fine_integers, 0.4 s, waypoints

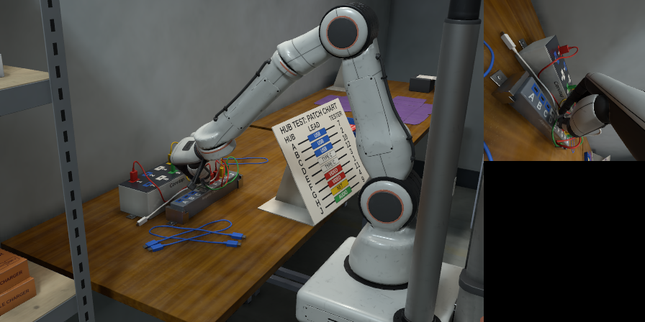R 640 -98 960, 10 -62 -78, 99 -3 15, 0, tips 17 51 176, 24 76 177, 9 63 92, -14 60 82, -31 58 74. Base. Camera -224 1035 1560, 50 -79 -36, -84 -54 1
64037,-9824,96009,18626,17090,-4932,0,1708,5103,17648,2387,7636,17716,940,6273,9233,-1439,6033,8172,-3067,5837,7414,0,0,0

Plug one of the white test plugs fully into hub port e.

64196,-10401,96799,18634,17098,-4914,0,2183,5707,17446,2413,7281,17597,936,6265,9234,-1440,6034,8268,-3031,5822,7361,16,-5,-1
